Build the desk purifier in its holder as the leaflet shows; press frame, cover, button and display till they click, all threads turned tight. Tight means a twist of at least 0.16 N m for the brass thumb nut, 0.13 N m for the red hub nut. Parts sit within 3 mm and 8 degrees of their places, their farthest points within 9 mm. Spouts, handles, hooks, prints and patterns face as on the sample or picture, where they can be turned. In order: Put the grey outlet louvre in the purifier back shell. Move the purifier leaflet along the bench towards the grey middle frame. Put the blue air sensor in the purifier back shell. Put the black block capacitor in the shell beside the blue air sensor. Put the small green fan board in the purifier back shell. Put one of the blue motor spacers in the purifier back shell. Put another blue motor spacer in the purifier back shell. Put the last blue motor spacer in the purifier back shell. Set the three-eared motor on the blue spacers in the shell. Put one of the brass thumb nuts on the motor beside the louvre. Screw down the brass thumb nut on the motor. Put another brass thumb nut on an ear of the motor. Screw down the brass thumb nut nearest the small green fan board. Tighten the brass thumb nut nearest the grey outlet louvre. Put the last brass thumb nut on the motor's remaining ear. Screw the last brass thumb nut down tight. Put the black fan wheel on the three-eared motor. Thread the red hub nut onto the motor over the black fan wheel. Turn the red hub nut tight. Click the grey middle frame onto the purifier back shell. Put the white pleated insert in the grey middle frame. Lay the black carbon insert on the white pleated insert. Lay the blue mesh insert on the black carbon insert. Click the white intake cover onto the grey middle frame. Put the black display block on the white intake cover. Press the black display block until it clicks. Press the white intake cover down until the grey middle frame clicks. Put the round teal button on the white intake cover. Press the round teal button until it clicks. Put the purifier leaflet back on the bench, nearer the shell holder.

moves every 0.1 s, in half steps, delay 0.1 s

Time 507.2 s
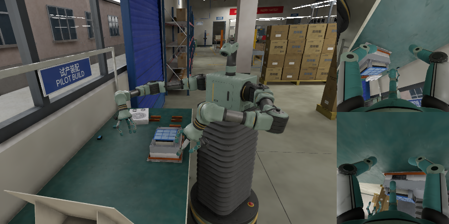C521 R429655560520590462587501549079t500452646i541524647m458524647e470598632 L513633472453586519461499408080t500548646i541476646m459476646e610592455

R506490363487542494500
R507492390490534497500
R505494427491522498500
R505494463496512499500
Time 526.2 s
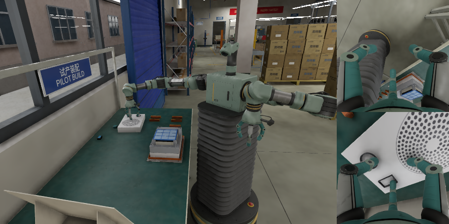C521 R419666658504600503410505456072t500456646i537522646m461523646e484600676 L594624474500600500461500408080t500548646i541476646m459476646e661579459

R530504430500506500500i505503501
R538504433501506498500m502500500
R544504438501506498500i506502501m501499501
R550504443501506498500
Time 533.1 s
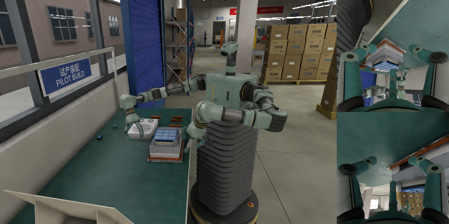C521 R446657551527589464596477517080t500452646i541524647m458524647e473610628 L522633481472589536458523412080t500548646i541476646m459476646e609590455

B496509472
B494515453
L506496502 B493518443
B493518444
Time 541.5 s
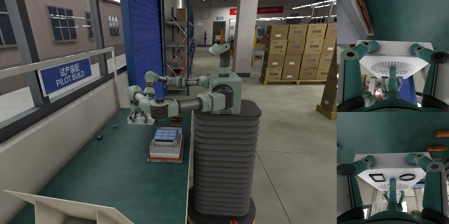C521 R458637638492590458578479441074t500447647i544516646m469518645e522604694 L450637579505590544409522465076t500552646i545484646m467481646e488591498

R580496369t500508500i493505500m495503501 L587494412t500491500i491495500m497498500
R580496371t500508500i494506500m496503500 L587494412504506499500t500492500i492494500m495497501
R580496373i493506500 L588496414i493494500
R580496373t500512500i489504500m503499500 L588494414t500491500i492495500m499499500
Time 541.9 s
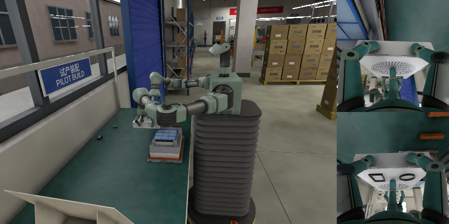C521 R470637620493591458578479441080t500446647i545515646m463521646e521608691 L462637562504590544409522464079t500553646i545484646m464479646e496592479

R580498373494490501500t500516499i484502499m508495499 L585496412506506499500t500487499i487497499m504502499
R580498373t500521498i478498497m514492497 L585496412t500483499i483499499m509505498
R579498375t500520498i479499498m510494498 L585496412506506499500t500481498i480500498m510506498
R579496377t500517498i483502498m503498499 L586496414t500483499i482499499m506503499
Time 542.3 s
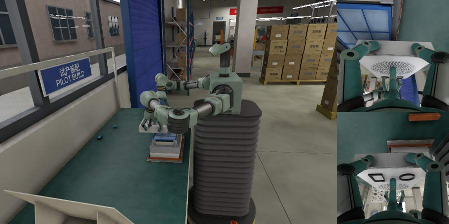C521 R482636603493591458578479442074t500446647i544514646m469518645e517612685 L475637544504590544410522463076t500554646i546485646m468482645e509593462

R577498379t500514499i487504499m498501500 L584496418t500486499i485497499m500500501
R570500388t500512500i490505500m496502501 L577498427504506499500t500488500i488496500m497498501
R558504406t500510500i491506500m494503501 L565502445t500489500i490495500m495497501
R541510428i493507500m494503501 L548512468t500491500i491494500m494497501
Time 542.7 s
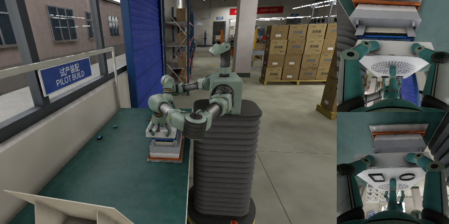C521 R494637586494591458579479442076t500446646i544514646m468519645e511614674 L487637528503590544410522463076t500554646i546485646m468482646e526592448

R524522453t500509500 L529522490t500491500i492493500m495497500
R512530470t500512500i491506500m500500501 L517530508t500489500i490494500m499499500
R505534479t500515499i486504499m506497499 L510534517t500486499i486497499m504502499
R502528482t500520498i481501498m511494497 L511528519t500482498i480500498m510506498
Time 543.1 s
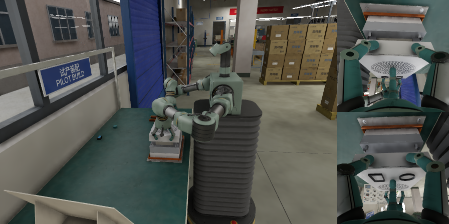C521 R497641581494591458579479442079t500445646i544514646m464521646e509617668 L490641523504590544410522462080t500554646i546485646m464479646e534593444

R502516482t500519499m509495498 L509518519t500480498i478501498m511507498
Rt500516499i485503499m503498500 Lt500482498i480500498m506504498
Rt500514500i488504500m499501501 L509500521t500485499i484498499m501500500
Rt500512500i490506500m496502501 Lt500487500i487496500m497498501
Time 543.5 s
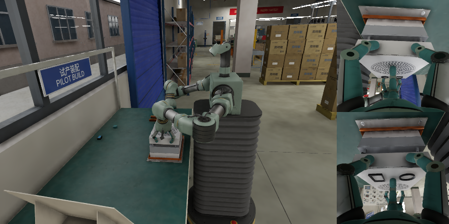C521 R497644581494591458579479442075t500446646i544514646m469518645e510620668 L491644523504590544410522462075t500553646i546485646m470483645e534594444

Rt500511500i492507500m495503501 Lt500489500i489494500m495497501
Rt500510500i493508501m494503501 Lt500490500i491494500m494496501
R502496484 Lt500491500i492493501m495497501
Rt500513500i489505500m501499500 Lt500490500i491494501
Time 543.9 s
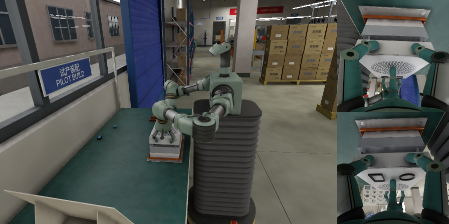C521 R497644581494591458579478442079t500445646i545514646m464521646e510620668 L491644523504590544410522462079t500554646i546485646m465480646e534594444

Rt500517499i484502499m507496499 Lt500487500i486496500m503502500
Rt500521498i479500497m512493497 L509498521t500483498i482499498m509505498
R500502486492492501500t500520498i480500498m509495498 L505502524506508497500t500481498i480500498m510506497
R498508488492492499500t500517499i484502499m503499500e507526491 L503508526503508496500t500482498i481499498m506504498
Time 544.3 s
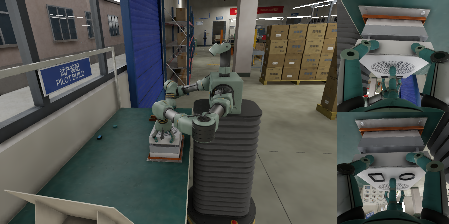C521 R497644581494591458579479442075t500446646i545514646m469518645e510620668 L491644523504590544410522462076t500554646i546485646m469482645e534594444

R496514486t500514499i487504499m498501500 L503512526t500486499i485497499m499500500
R498516486t500512500i490506500m496503501 L505514524t500488500i488495500m496498502
R500516484t500511500i492506500m494504501 L507516523t500490500i490494500m494496502
R502514484494492503500t500510500i493507500m494503501 L509516521t500491500i491493500m494496501
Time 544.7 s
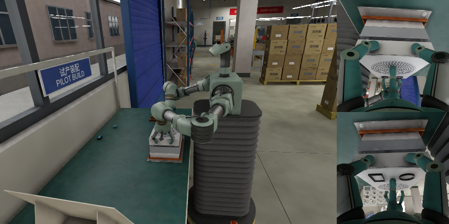C521 R497647581496590457578476442076t500446646i544514646m467519645e512623669 L490647523505590543410523462076t500554646i546485646m468482645e533595444

Lt500491500i492493500m495497500
R502504484t500513500i489505500m501499500 Lm497499500
Rt500517499i485503499m507496499 Lt500487500i487496500m503502500
Rt500520498i481500498m511494498 Lt500483499i482498499m509505499
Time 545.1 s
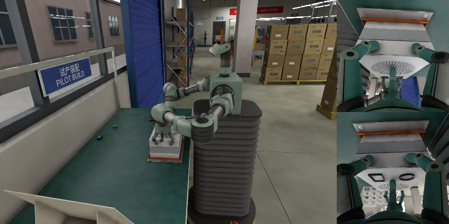C521 R497648581496590457578477443079t500445646i544514646m464520646e512624669 L490648523505590543410523462080t500554646i546485646m463479646e533595444

Lt500480498i479501498m512507497
Rt500516499i485502499m503499499 Lt500481498i480500498m508504498
Rt500514499i488504499m499501500 Lt500484499i484497499m502501499
Rt500512500i490505500m497502501 Lt500487500i487496500m498499501
Rt500510500i493507500m495503501 L507500523t500490500i490494500m495497501
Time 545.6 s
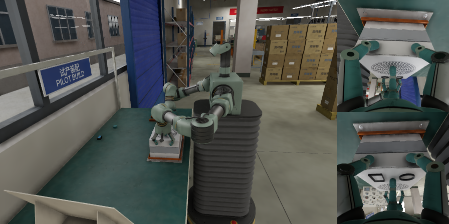C521 R497648581496590457579477443075t500446646i544515646m468518645e512624669 L490648523505590543410523462075t500554646i545485646m469482645e533595444

R502502484t500509500i494507501m494503501 L507504523t500491500i492493500m494496501
R502506484m495503500 L507506521m494497501
R502508484t500511500i492506501m499501500 L507508521m497499501
R502510484t500514500i487504500m505497500 L509510521t500487500i487496501m503502500
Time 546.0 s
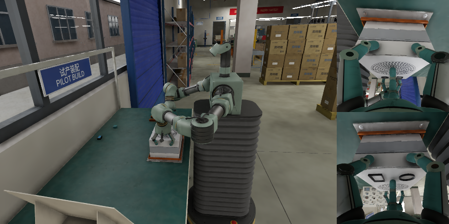C521 R497649581495590457579477443081t500445646i545515646m462522646e512624669 L490649523505590543410523462080t500554646i546485645m463479646e533595444

Rt500519499i482500498m511494498 Lt500483499i482499499m509505498
Rt500521498i479498497m513493497 Lt500482499i480500499m510506498
Rt500518499i482500498m508495498 Lt500483499i482499499m508504498
Rt500515499i486502499m504497499 Lt500485499i484498499m505502499
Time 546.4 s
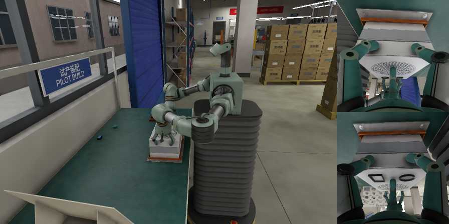C521 R497649582495590457579477443076t500447646i543515645m466520645e512625669 L490649523505590543410522463078t500553646i545485645m465480646e533595444

Rt500513500i490505500m501499500 Lt500487500i486497500m502501500
Rt500510500i493507501m498501501 Lt500489500i489496501m500499501
R502510482t500509500i494507501m496502501 L507510523t500490500i490495501m498499501
R502512482t500508500i495508501m495502501 L507512523i491495501m498498501
Ri496508501 L509514523t500491500i491494501m497498501
Rt500507501m497502501
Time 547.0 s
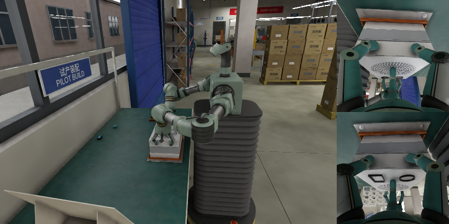C521 R497649582495590457579478443079t500446646i544515645m463521646e513625669 L490649523505590543410522463079t500553646i546484646m465480646e533596444

Rt500509501i494507501m500500501
Rt500511501i491506501m503498500 Lt500490500i489495500m501500500
Rt500513500i488504500m506496499 Lt500489500i489496500m502501500
Rt500514500m506496499 Li488496500
Rt500513500m505497499 L509508523t500488500
R502502482t500512500i489504500m504498499 L509504523m503502500
R502498482i490505500m503498499 L509498523
R502494482t500511500m502499500 L509494523
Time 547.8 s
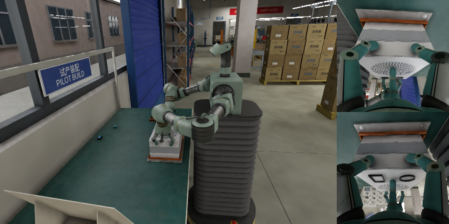C521 R497649582494590457579478443078t500447646i544515645m463521646e513625669 L490649523504590543410522463079t500553646i546484646m464479646e533596444

R504492481i491506500 L509492523
Rt500510500i492506500m499500500
Lt500489500i489495500m500499500
Rt500509500i493507501m498501500 Lm499499500
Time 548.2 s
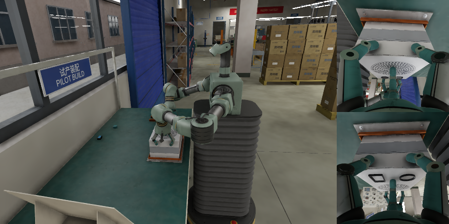C521 R497649581495590458578477442078t500446646i544515645m465520646e512624669 L490649523505590543410523462078t500554646i546485646m466480646e533596444

R502494484t500511500i491506500m501500500 Lt500490500i490494500m498499500
Rt500514500i488505500m504498500 Lt500489500i489494500
R502496486t500515499i488502499m505497499 L509496519t500488500i489497500m500501500
R503496496t500512500i491504500m501500500 L507496509t500491500i492496500m498499500
R505494507t500505501i498508501m491505501 L506496497t500496501i498492501m492495501
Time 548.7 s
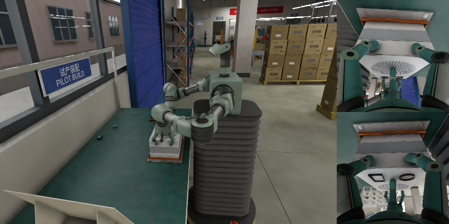C521 R497649581495590457578477442076t500446646i544514646m467519645e512624669 L490649523505590543410523462079t500554646i546485646m465480646e533595444

R507494521t500500501i504511501m486508501 L502494484t500500501i502490501m489493501
R508492531t500498501i506511501m487507501 L501492474t500501500i504490500m490494500
R508476533t500498500i505510500 L500476470i505492500
R506460531i502505500 L501460474i501495500
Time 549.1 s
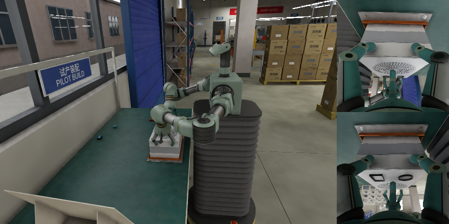C521 R498648584496589455580476445091t500445647i547525647m454526647e514625672 L490648520507589544409524465091t500554647i547476647m454474647e534595443

R505448522i500502500 L499448480i499498500
R502450516 L500448486
R503464510 L501462492
hold
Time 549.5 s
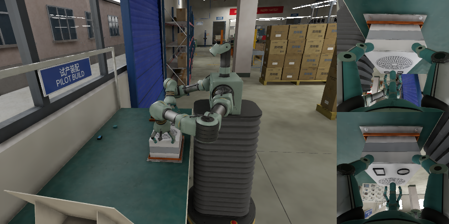C521 R498641588496589455581476446094t500445647i548528647m452527647e514621675 L490641517507589545409524466093t500555646i548473646m453473646e537593442

hold
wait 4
R503500506 L503498506
L501498506
hold
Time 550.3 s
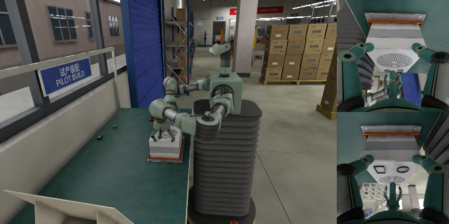C521 R498639588496589455581476446094t500445647i548528647m452527647e513619675 L490639517507589545409524466093t500555646i547473646m453473646e537592442

hold
hold
hold
R507490521502510500500t500508500i493496500m507496500 L513482488488500504500
R512480547502522500500t500512500i490494500m510495500 L525464475472502506500
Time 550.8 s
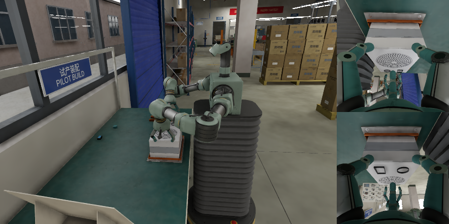C521 R498640589496589455581476446094t500445647i548528647m452527647e514619676 L489640517507589545409524466093t500555646i547473646m453473646e536593442

R519466586504542499500t500511500i490494500m510495500 L542438454451506510500
R527454617506558499500t500511500i490494500m510494500 L555422442435510512500
R532446639508570497500t500512500i490494500m511494500 L553422443435510512500
R533442649509574495500t500513500i489494500m511494500 L544436450447506509500
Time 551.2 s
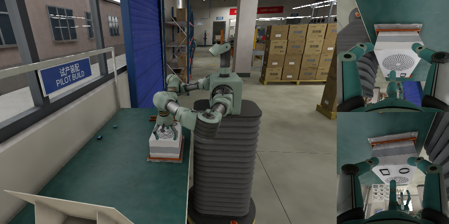C521 R500636599488590458569477431069t500458647i537522647m463522647e518617684 L494633510504597525407513464093t500555646i547473646m453473646e536588442

R534442651509576495500t500505499i494496499m506497499 L528460468466504504500
R534442651509578493500t500515495i480488493m519489493
R534440651507578493500t500503499i497498499m504497499 L507492495
R534440653507578493500t500512496i486492494m514491494 L504496499498500500500
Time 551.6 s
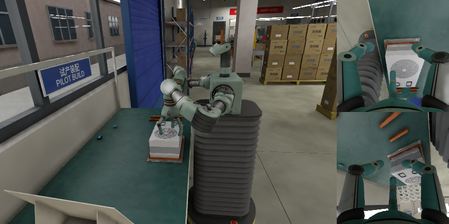C521 R504628621476592468539479410047t500469646i528516646m473516647e530607701 L500625503500600502406501466093t500555646i547473646m453473646e534583444

R534440653505578491500t500495502i506504503m494503503
R534440653505576491500t500495502
R532440651503576490500
R532440651503576492500
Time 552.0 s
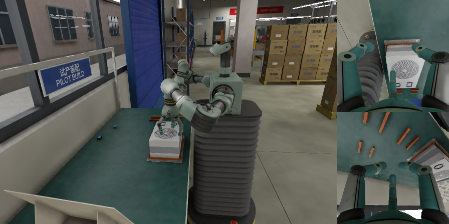C521 R509618646470594484495481402030t500475645i519511644m481511644e548597714 L500624503500600501406500466093t500555646i547473646m453473646e534583444

R532440651503578490500
R534444651503578490500i501500500m499501500
R541456646501578490500e610456522
R550476639499578492500e611470516
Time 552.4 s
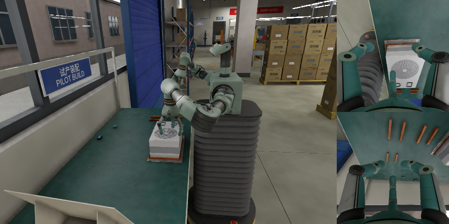C521 R514608675472596500448485416042t500471646i525515646m475514647e567588722 L500624503500600500406500466093t500555646i547473646m453473646e534583444

R571512624497576492500
R589546611497574492500
R602570602497574492500
R607578597497574492500
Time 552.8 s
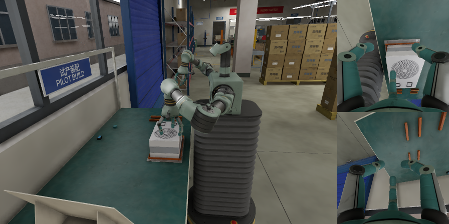C521 R524608697479597509417487446042t500471646i525515646m475515647e588585724 L500624503500600500406500466093t500555646i547473646m453473646e534583444

R607580595495574493500
R607580595493574493500e639500468
R607580595493574495500e620514464
R607580597493574495500
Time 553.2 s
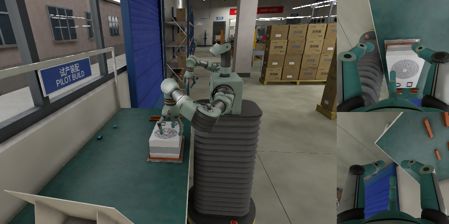C521 R542621713488598513402490485042t500471646i525515646m475515647e614585721 L500624503500600500406500466093t500555646i547473646m453473646e534583444

R607580597494574497500
R609580597492574497500
R609580597492572499500
R609580597492572499500e558530466 Le498502500
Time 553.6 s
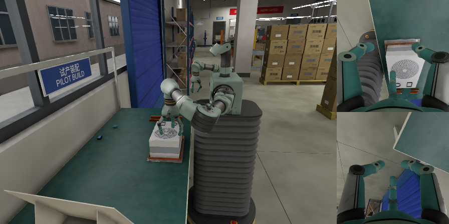C521 R559635729496599512404492527042t500471646i525515646m475515647e631588714 L500624503500600500406500466093t500555646i547473646m453473646e534583444

R609580597492572499500e547536472 Le500496500
R609580597492574501500
R607578595492572501500
R603574592494570503500
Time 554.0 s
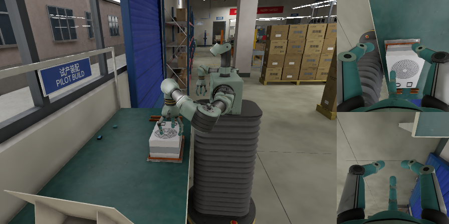C521 R577648745500600507423495564042t500471646i525515646m475515647e640593709 L500624503500600500406500466093t500555646i547473646m453473646e534583444

R586562575496558502500
R566546556498544502500
R539526533498526500500
R520510516
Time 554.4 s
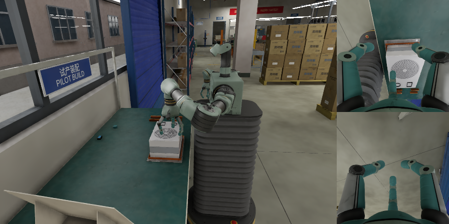C521 R590659757500600504447497585042t500471646i525515646m475515647e642598707 L500624503500600500406500466093t500555646i547473646m453473646e534583444

hold
hold
hold
hold
hold
